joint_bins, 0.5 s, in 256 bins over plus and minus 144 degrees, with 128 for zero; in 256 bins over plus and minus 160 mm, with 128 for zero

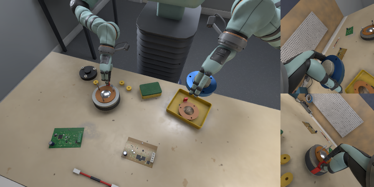R joints 30 46 -44 119 30 -79 80, 488 -159 827, 23 3 -97, 96 15 23, 2, tips 13 29 105, 14 49 106, 5 38 53. L joints 51 53 -25 115 86 -104 65, 519 190 999, 1 0 -100, -94 35 -1, 81, tips 12 9 104, 18 -89 104, 3 -87 106. Torso joints 243. Base. Camera 851 103 1353, -54 -17 -82, -32 95 2

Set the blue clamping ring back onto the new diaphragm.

130 142 132 134 144 136 116 44 128 122 128 127 134 127 128 128 131 133 116 119 124 119 125 136 219 128 128 128 128 128 128 128 128 128 127 128 128 128
